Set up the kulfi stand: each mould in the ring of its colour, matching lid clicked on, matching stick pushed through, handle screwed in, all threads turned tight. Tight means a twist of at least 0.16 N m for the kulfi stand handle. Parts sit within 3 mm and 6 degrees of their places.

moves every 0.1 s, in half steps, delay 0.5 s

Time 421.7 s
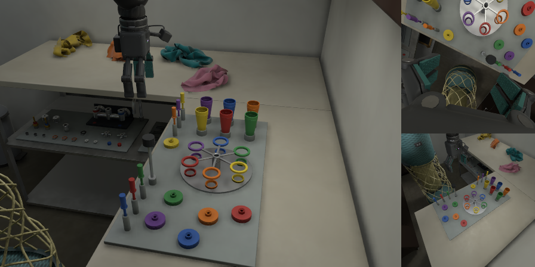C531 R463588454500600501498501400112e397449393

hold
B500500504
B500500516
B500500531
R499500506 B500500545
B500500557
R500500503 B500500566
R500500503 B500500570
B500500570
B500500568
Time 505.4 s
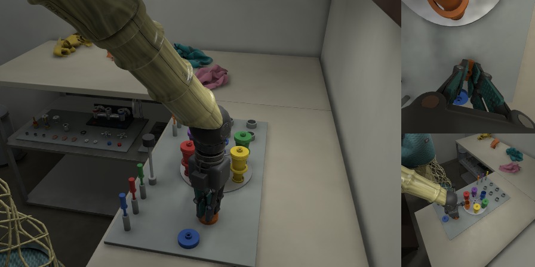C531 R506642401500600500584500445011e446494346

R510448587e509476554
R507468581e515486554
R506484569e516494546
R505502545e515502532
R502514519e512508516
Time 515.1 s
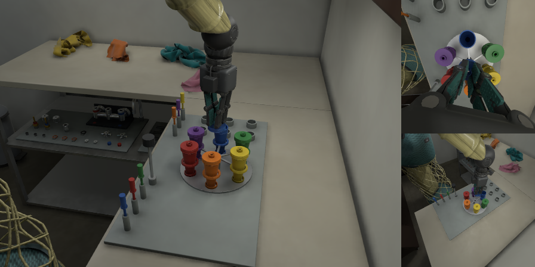C531 R513611459499600499584500446011e452483386

hold
hold
hold
hold
R500508500
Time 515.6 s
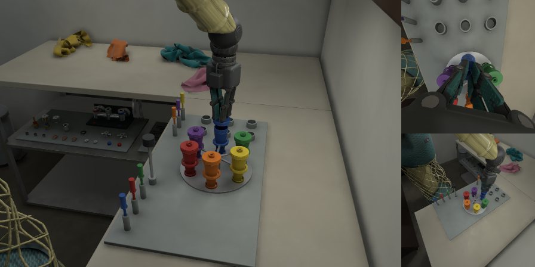C531 R516617469500600499584500446011e455487394

R499514498
R499518498
R500518500
R500520503
R497522502
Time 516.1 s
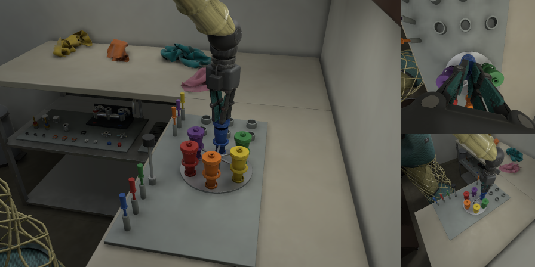C531 R516617469500600500584500446011e455487394

R498522501
R500526497
R500528497
R500524497
R500514497e505508493
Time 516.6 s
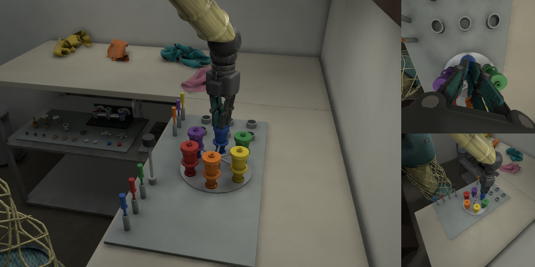C531 R516622469500600500584500446011e456489396

R500500497
R499492498
R500484500
R500484503
R498492501
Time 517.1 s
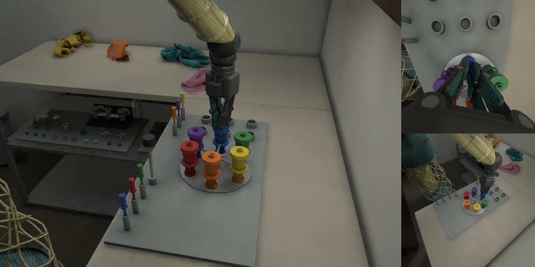C531 R516622469500600500584500446011e456490395

hold
hold
hold
hold
hold
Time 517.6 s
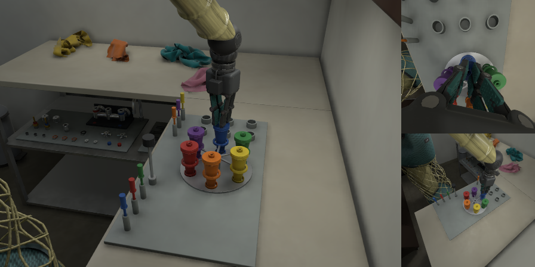C531 R516619469500600500584500446011e456488394

hold
R500506500
R498512501
R498510501
R500506500500500500519
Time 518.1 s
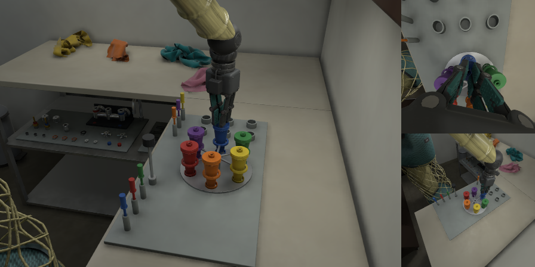C531 R516619469500600500584500446011e456488394

R500502500
hold
hold
hold
R498500501
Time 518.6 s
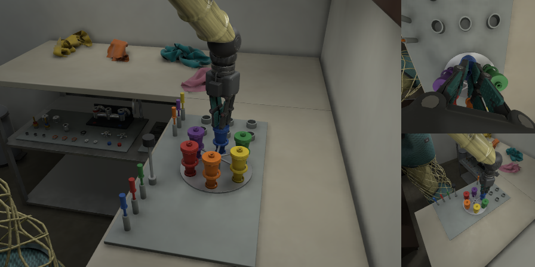C531 R516621469500600500584500446016e456489395

hold
hold
hold
hold
R498486501
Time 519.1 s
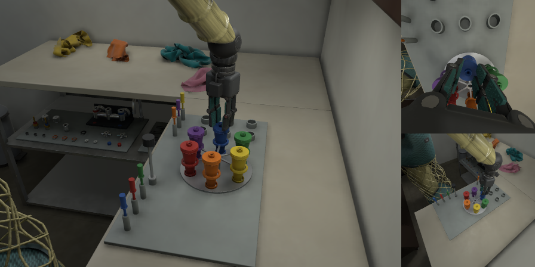C531 R516622469500600500584500446030e456490395

R495472507
R482472532
R466480560
R456488580e493488549
R453490586
